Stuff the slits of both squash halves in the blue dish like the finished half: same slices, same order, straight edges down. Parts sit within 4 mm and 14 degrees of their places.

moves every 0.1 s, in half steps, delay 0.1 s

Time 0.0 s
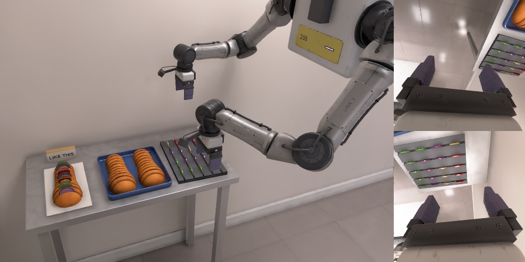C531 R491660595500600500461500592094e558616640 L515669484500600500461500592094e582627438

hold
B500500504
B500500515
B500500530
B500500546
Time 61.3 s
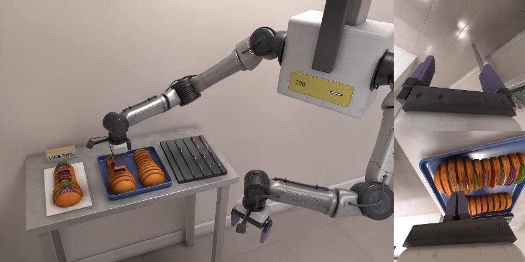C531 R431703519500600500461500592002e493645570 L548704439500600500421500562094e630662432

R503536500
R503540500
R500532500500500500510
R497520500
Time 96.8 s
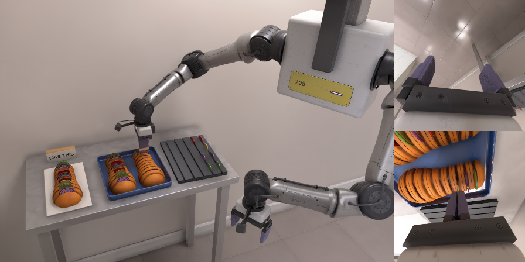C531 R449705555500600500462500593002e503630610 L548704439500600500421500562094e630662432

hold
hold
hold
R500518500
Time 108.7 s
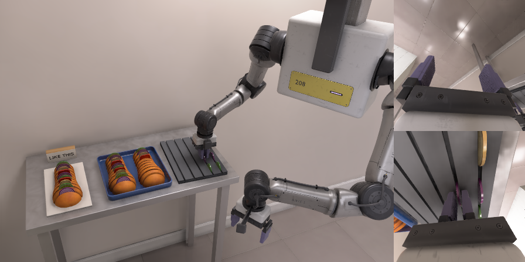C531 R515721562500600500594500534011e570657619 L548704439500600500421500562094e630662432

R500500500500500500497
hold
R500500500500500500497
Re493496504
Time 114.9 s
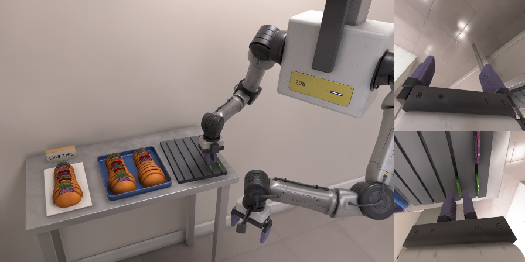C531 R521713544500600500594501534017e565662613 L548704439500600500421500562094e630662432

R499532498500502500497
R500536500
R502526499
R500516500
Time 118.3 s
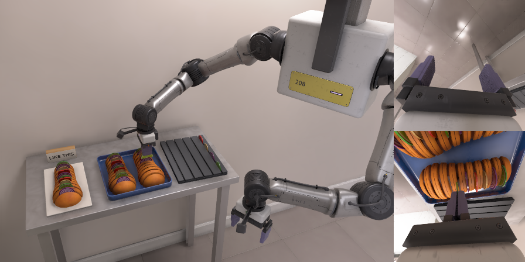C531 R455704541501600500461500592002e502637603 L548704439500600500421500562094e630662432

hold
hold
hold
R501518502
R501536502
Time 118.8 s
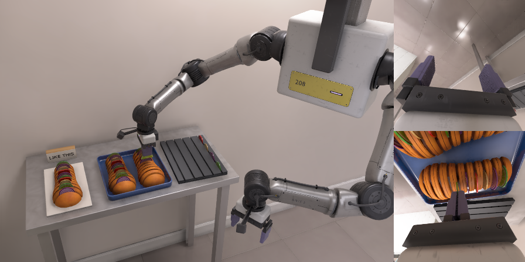C531 R455705541501600500461500592002e503638603 L548704439500600500421500562094e630662432

R503540500
R502530499498500501511
R499520498
R498512501
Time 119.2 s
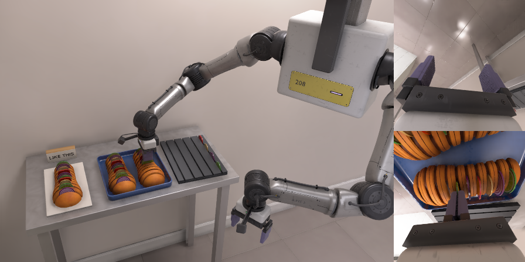C531 R455713541500600500461501592002e504642601 L548704439500600500421500562094e630662432

hold
R500502500
hold
hold
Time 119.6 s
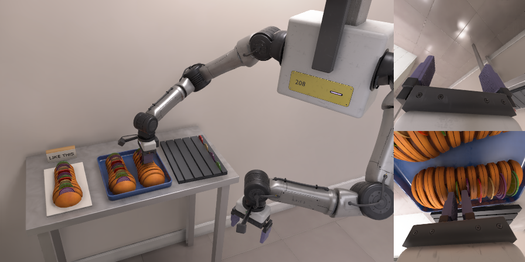C531 R455714541500600499461501592013e505642601 L548704439500600500421500562094e630662432

hold
hold
hold
R500496500
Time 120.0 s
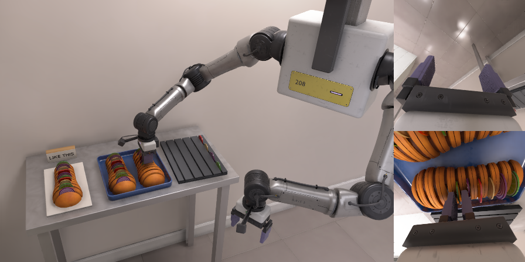C531 R455714541500600500461501592013e505642601 L548704439500600500421500562094e630662432

R500480500
R503466503
R511472512501512502500
R524490527500526500504
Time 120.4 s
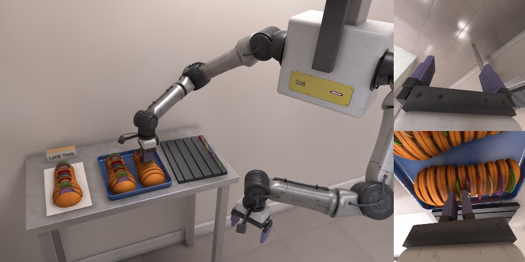C531 R455710541500600500461501592013e504640602 L548704439500600500421500562094e630662432

R550504551502542499500
R570506574502556499500
R581506586500564500500
R582506588500566500500
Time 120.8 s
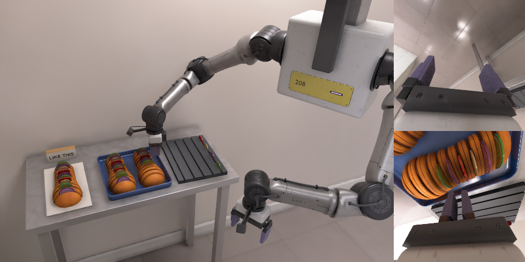C531 R464709550500600500488500599013e510637613 L548704439500600500421500562094e630662432

R584508586500566500500
R582508585500566500500
R582506588500566500500
R581506586500564500500
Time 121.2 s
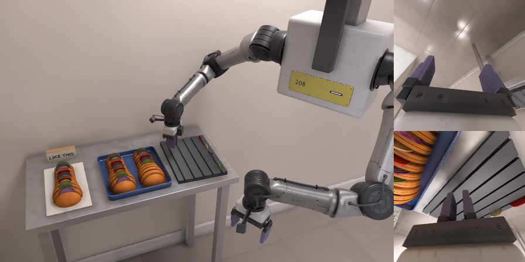C531 R482710568500600500535500594017e530635628 L548704439500600500421500562094e630662432

R581508586502564499500
R582508585502564499500e640512521
R581506586500566500500e666534492
R580506582500564500500e674548465
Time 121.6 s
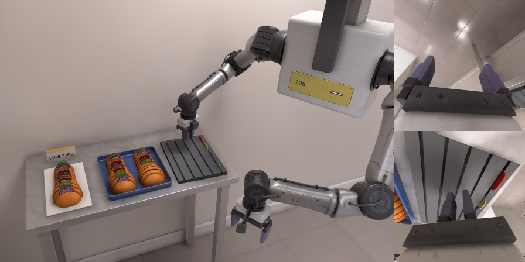C531 R498711586500600500573500568017e557636635 L548704439500600500421500562094e630662432

R563506559500550500500e633544455
R539506538500534500500e580526467
R515506517500518500500
R502506506
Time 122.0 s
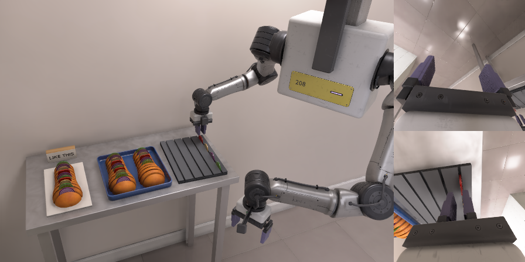C531 R512712599500600500593500536017e585644628 L548704439500600500421500562094e630662432

hold
R499502498
hold
hold
R500518500
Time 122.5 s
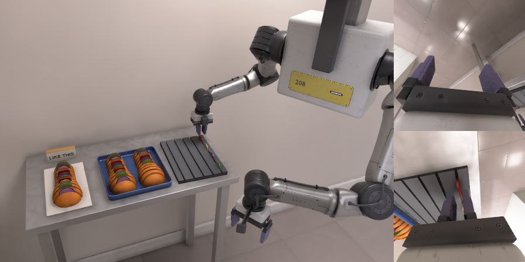C531 R512713600500600500594500534017e586645627 L548704439500600500421500562094e630662432

R500534497500500500497
R500536497
R500526500
R500516500
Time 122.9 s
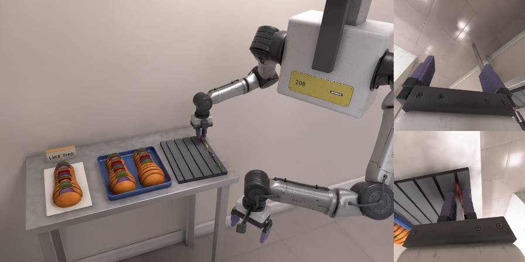C531 R512718600500600500594500534017e585647626 L548704439500600500421500562094e630662432

R500510500500500500497
hold
R500500500500500500497
hold
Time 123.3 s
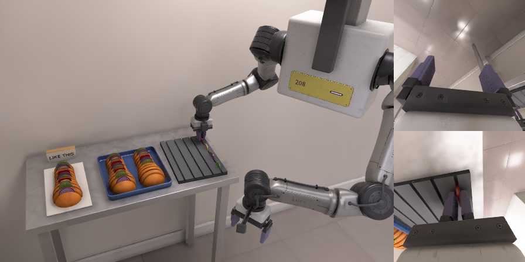C531 R512721600500600500594500534011e585648625 L548704439500600500421500562094e630662432

R501500502500500500497
hold
R500500500
hold
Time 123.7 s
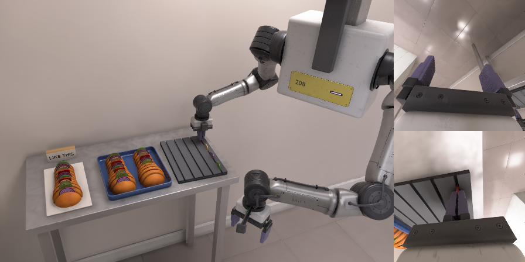C531 R512721600500600500594500534001e585648625 L548704439500600500421500562094e630662432

hold
R500496500
R500480500500500500507
R499466498500498500500
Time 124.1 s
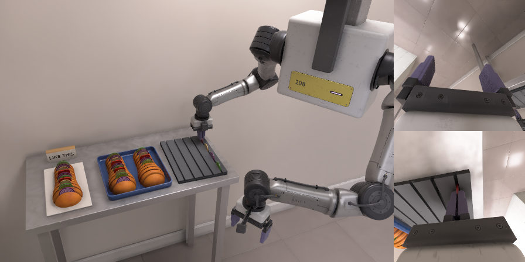C531 R512719600500600500594500534002e585647625 L548704439500600500421500562094e630662432

R489470488500488500500
R475484471500474500500
R451488444500456500500
R432484419500442500500
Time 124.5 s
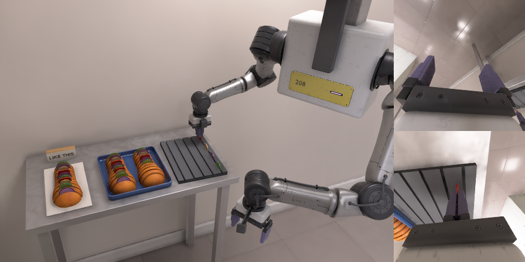C531 R509715596500600500589500545002e582646627 L548704439500600500421500562094e630662432

R421480407500436500500
R420482405500436500500e367502494
R421482407500436500500
R420482408500436500500
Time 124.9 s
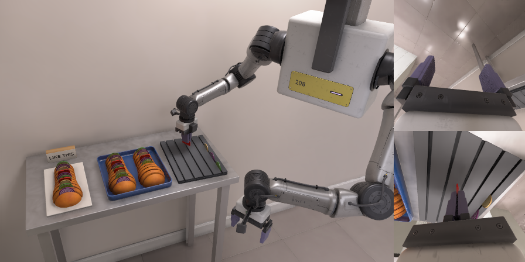C531 R491711575500600501555500583002e551648626 L548704439500600500421500562094e630662432

R421480407500434500500
R422482408500436500500
R422482408500436500500
R421482407499436498500
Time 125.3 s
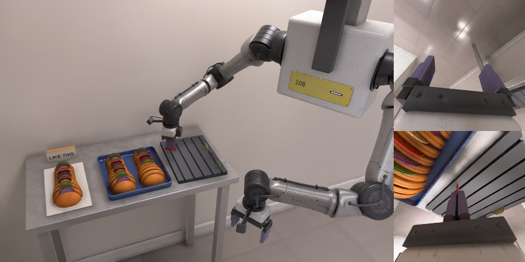C531 R474707556500600501511499599002e526646617 L548704439500600500421500562094e630662432

R420480405499434498500
R424480410498438501500
R443484433498450501500
R466492458500464500500
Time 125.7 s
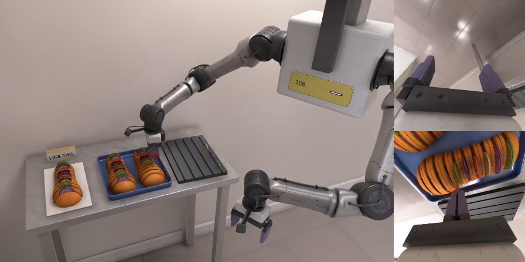C531 R460704539500600500472499596002e510645605 L548704439500600500421500562094e630662432

R486502481500480500500
R496506493
hold
hold
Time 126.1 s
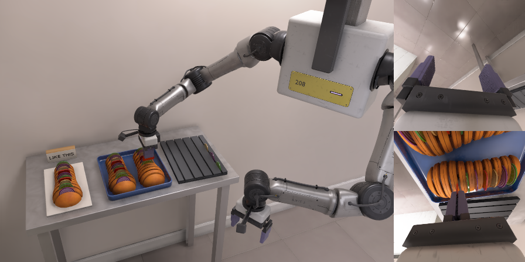C531 R457704535500600500460500592002e506645600 L548704439500600500421500562094e630662432

hold
R500520500
R500538500
R500542500500502500500
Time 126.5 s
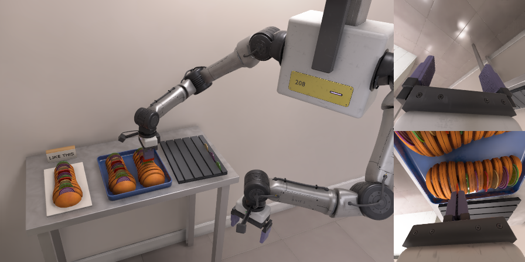C531 R457707536500600501461500592002e506645599 L548704439500600500421500562094e630662432

R500532500500502500511
R498520501
R499510498
R499504498
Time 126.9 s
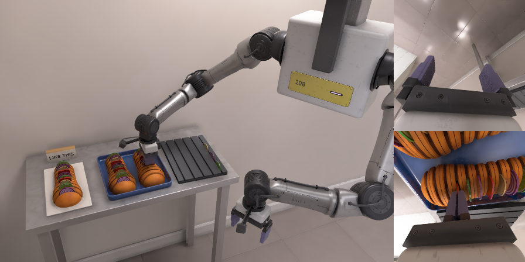C531 R457713536500600501461500592003e507648597 L548704439500600500421500562094e630662432

R500502500
hold
hold
hold
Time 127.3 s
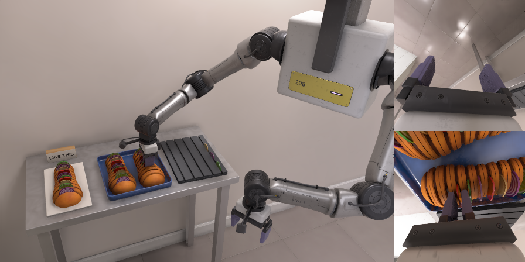C531 R457713536500600501461500592013e507648597 L548704439500600500421500562094e630662432

hold
hold
R500480500
R501464502500502500500
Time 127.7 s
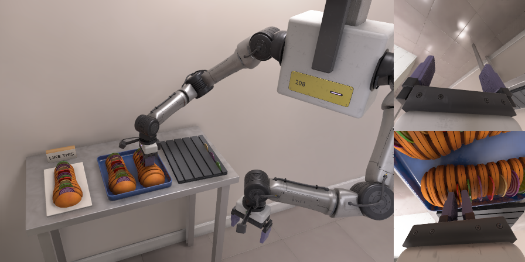C531 R457712535500600501461500592013e507648597 L548704439500600500421500562094e630662432

R512470511500514500500
R532492525500528500504
R566506548500550500500
R589508568500566500500
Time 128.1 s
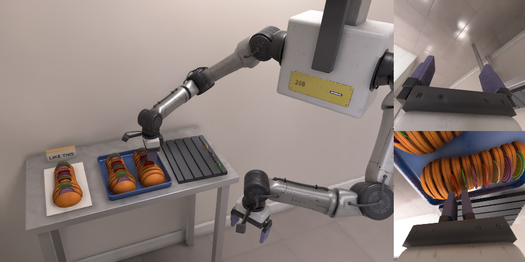C531 R461708539500600500475500597013e509646601 L548704439500600500421500562094e630662432

R602508580500574500500
R604508582500576500500e620516570
R604508579500578500500e633518561
R604510579500576500500
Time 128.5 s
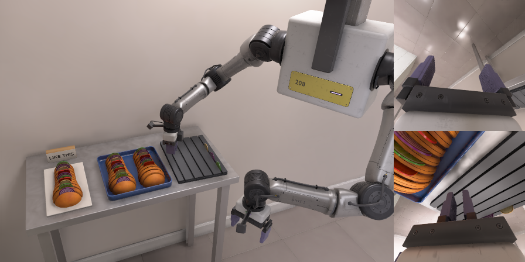C531 R482709555500600500527500596017e528648617 L548704439500600500421500562094e630662432

R604510582500576500500
R602508580500576500500
R604508579500576500500
R599508573500572500500
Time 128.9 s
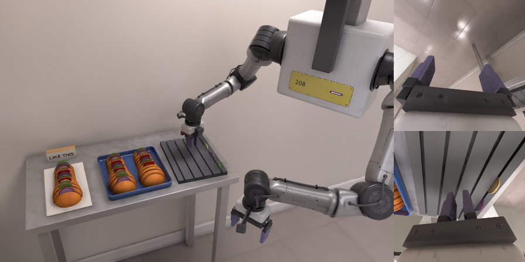C531 R504711572500600500574500568017e560650626 L548704439500600500421500562094e630662432

R576506559502560499500
R547504536502542499500
R519504515500522500500
R507508505
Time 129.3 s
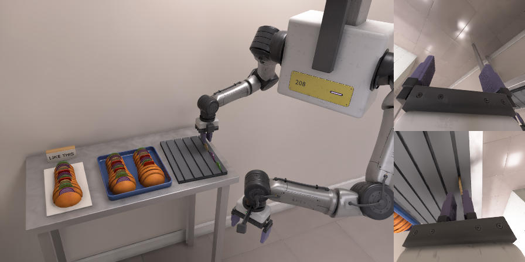C531 R518712582500600500594500534017e586649624 L548704439500600500421500562094e630662432

hold
hold
hold
R499518498e493502501
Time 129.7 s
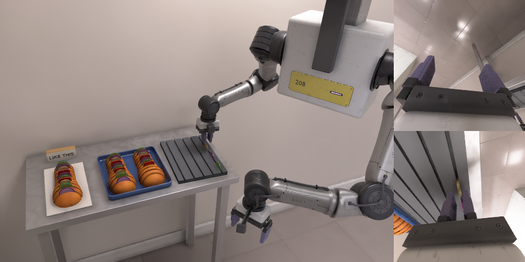C531 R518713582500600500594500534017e587649624 L548704439500600500421500562094e630662432

R497534500500498500497
R498536501
R500528500500500500500
R502518499
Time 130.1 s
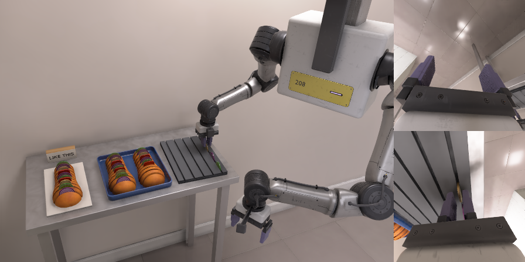C531 R518719583500600500594500534014e586650623 L548704439500600500421500562094e630662432

R500510500500500500497
hold
R500500500500500500497
hold
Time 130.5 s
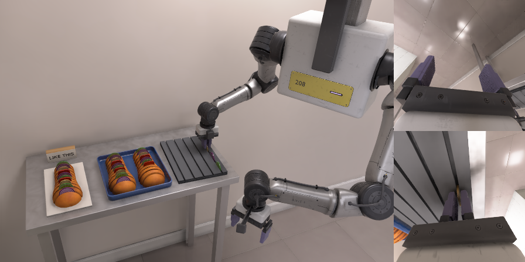C531 R518721583500600500594500534007e585651622 L548704439500600500421500562094e630662432

R500500500500500500497
R500500500
hold
hold
hold
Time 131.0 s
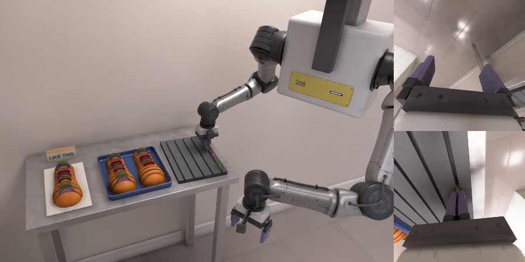C531 R518721582500600500594500534002e585651622 L548704439500600500421500562094e630662432

R500498500500500500507
R500480500
R499464498500498500500
R489470491500488500500
R473484478500476500500
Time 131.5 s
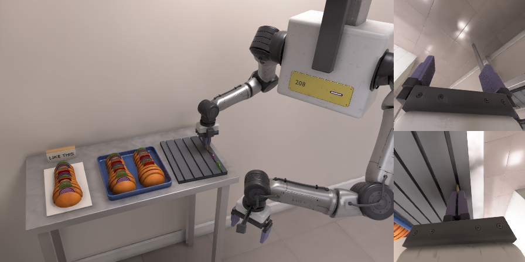C531 R518716582500600500593500536002e585649624 L548704439500600500421500562094e630662432

R446488454500458500500
R426484434500444500500
R414480426500436500500e363504498
R414480426500434500500e358498489
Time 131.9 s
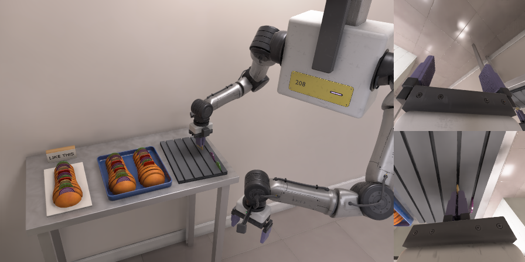C531 R509714574500600500581500559002e570651625 L548704439500600500421500562094e630662432

R416480425500434500500
R417480424499436498500
R416480425499436498500
R414480426500436500500
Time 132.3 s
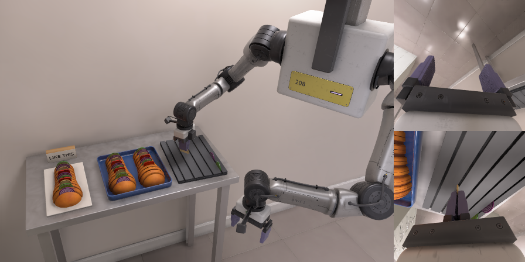C531 R489709556500600500540500592002e535650619 L548704439500600500421500562094e630662432

R416478425498436501500
R417478424498436501500
R417480427500436500500
R420482430500438500500
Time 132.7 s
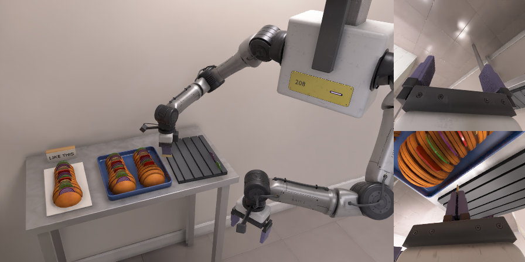C531 R473705543500600500499500600002e518647610 L548704439500600500421500562094e630662432

R438486445500450500500
R463492466500464500500
R484500485500480500500
R496504495
